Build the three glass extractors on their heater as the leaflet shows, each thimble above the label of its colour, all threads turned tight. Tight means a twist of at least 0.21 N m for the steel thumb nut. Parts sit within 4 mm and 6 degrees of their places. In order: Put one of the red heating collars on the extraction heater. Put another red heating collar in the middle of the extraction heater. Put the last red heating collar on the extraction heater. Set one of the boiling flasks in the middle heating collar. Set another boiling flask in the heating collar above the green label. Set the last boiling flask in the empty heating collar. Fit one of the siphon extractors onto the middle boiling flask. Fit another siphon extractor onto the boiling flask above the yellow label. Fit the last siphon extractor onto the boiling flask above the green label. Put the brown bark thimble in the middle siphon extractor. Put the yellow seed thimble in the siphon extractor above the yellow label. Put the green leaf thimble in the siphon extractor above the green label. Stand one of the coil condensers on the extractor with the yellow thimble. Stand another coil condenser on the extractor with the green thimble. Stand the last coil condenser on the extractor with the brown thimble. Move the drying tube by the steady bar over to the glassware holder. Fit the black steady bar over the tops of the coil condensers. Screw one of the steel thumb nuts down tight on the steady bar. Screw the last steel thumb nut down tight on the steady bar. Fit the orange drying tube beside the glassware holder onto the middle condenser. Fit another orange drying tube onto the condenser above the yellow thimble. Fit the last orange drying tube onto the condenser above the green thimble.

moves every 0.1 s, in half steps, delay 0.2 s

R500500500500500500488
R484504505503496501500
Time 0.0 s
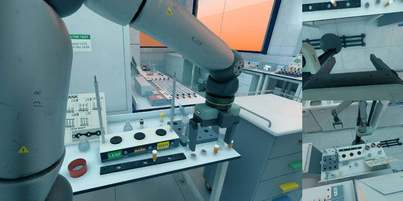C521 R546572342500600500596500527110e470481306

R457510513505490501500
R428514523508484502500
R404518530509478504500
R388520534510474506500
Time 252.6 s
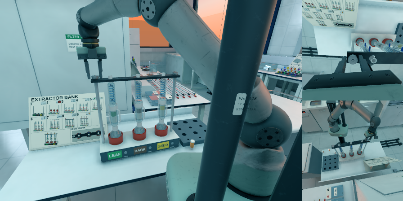C521 R439539413500600500586500552038e508479354

R499500499500386500500
R500500500500386500500
R500500500500386500500
R500500500500386500500
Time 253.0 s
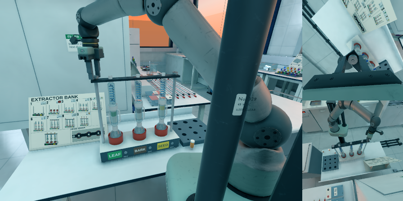C521 R439539413500600500515500599038e510478358

R500500500500386500500e508498511
R500500500500386500500
R501500499500384500500
R501500501500386500500
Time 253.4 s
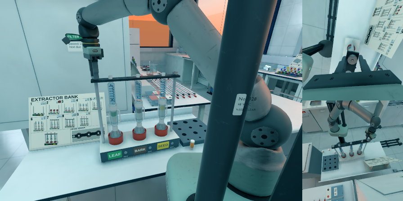C521 R439539413500600500434500575038e513478361

R500500500500386500500
R500500500500386500500e508500511
R500500500500386500500
R500500500500392500500
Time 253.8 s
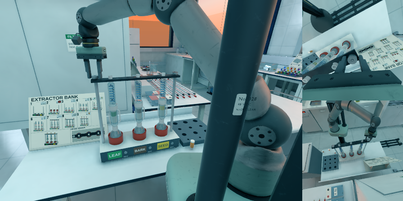C521 R439539413500600500400500496038e516477365

R500500500500434500500
R500500500499478501500
hold
hold
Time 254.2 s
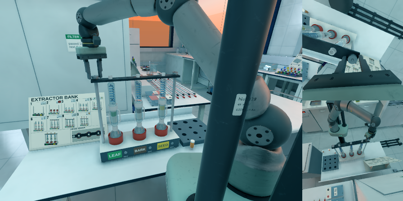C521 R439539413500600500427500431038e517477368

R500500500500550500462
R500500500500598500500
R499500499500614500500
R499500499500610500500e487500479
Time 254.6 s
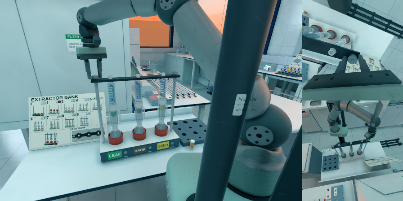C521 R439539413500600500419500442029e517477367

R499500499500582500500
R499498499500552500500
R499498499500540500500
R499498499500538500500
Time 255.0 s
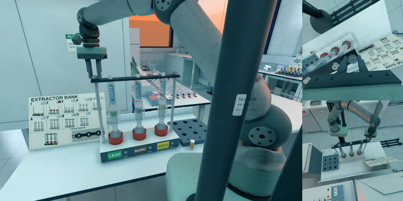C521 R439539414500600500401500515029e515477364

R499498499500536500500
R499498499500542500500
R499498499500570500500
R499498499500598500500
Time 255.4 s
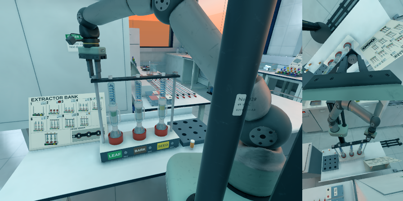C521 R440539414500600500412500547029e514477362

R497498500500612500500e483506483
R497498500500614500500
R497498500500614500500
R497498500500610500500
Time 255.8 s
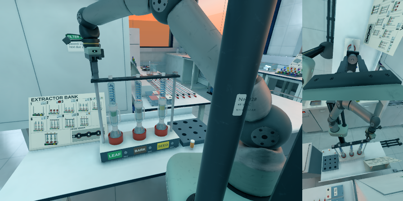C521 R440539413500600500458500591029e513477360

R497498500500582500500
R497498500499554501500
R497498500499540501500e492504492
R496498501501538501500
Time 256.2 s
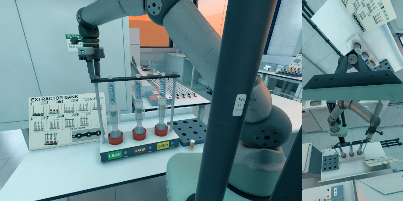C521 R440539413501600500533500595029e510478357

R496498501501538501500
R496498501500542500500
R496498501500570500500
R496498501501598501500
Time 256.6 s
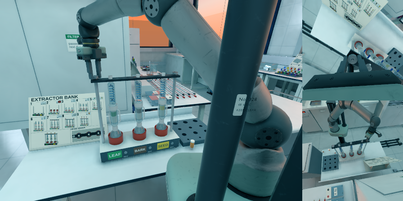C521 R440539413500600500563500578029e508479355

R499498501501612501500
R499498501501614501500e483508480
R499498501500614500500
R499498501500614500500
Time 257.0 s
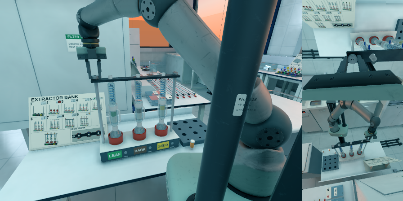C521 R439539413500600500597500525029e507480353

R499498501500614500500
R499498501501614499500
R499498501501614499500
R499498501500610500500e482516484
